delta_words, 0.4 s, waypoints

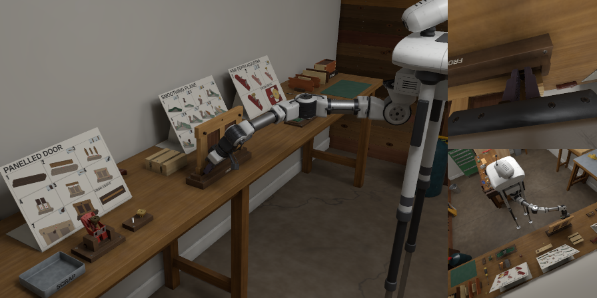R -68 868 1751, -48 81 33, -56 0 -83, 10. Base. Camera 931, 0 41 91, 100 0 0

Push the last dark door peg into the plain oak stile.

R right 0 open 22
